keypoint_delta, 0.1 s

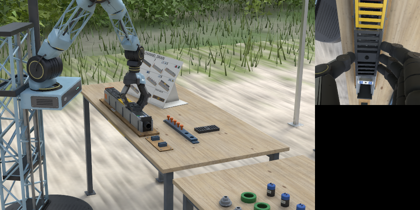R -129 817 2658, -3 100 -2, 92 3 39, 51, tips 0 -39 175, 30 35 178, 0 35 178, -30 35 178. Base. Camera 925, 0 30 96, 100 0 0

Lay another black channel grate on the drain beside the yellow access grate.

R500504500514501506486500494t500515496i500492498m500492498r500491498 B500500500
